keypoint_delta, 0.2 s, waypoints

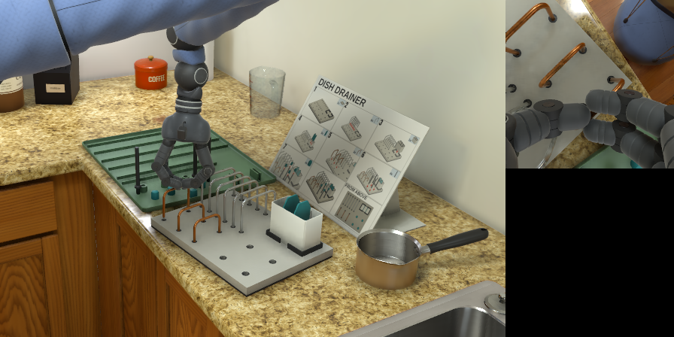R -135 743 1453, -7 97 -23, -99 -4 12, 0, tips 0 -11 158, 15 6 159, -15 5 160. Base. Camera 839, 2 43 90, 100 -4 0

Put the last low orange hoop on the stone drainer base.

R499501499501501502501501502t500501499i500500500m500499499 B500500500
